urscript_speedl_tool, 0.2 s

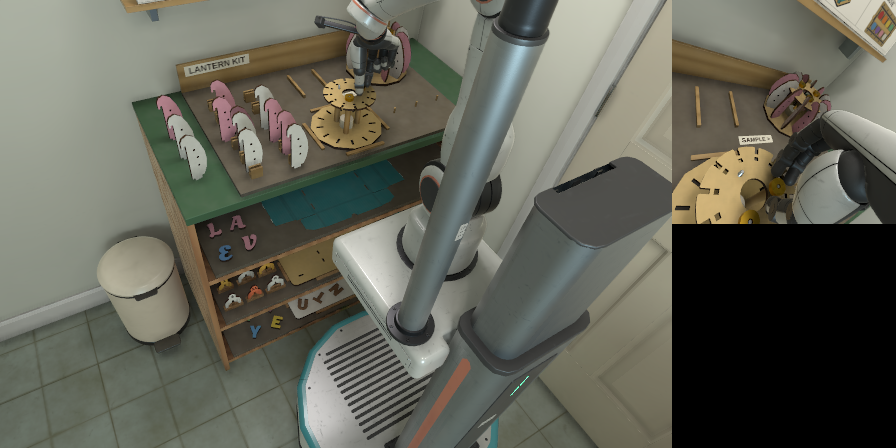R 113 689 1097, 0 100 -1, 24 1 97, 25, tips 21 43 176, 34 90 178, 9 90 177, -14 57 93, -31 55 84. Base. Camera 1699, 5 75 65, 100 -7 0

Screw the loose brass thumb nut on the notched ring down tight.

speedl(in_tool([-0.001, 0.001, 0.001, -0.02, -0.01, -0.64]), a=5)
rq_move(208)
set_thumb([0.000, 0.000, 0.000])
set_index([0.000, 0.000, 0.000])
set_middle([0.000, 0.000, 0.000])
set_ring([0.000, 0.000, 0.000])
set_little([0.000, 0.000, 0.000])
set_base([0.000, 0.000, 0.00])
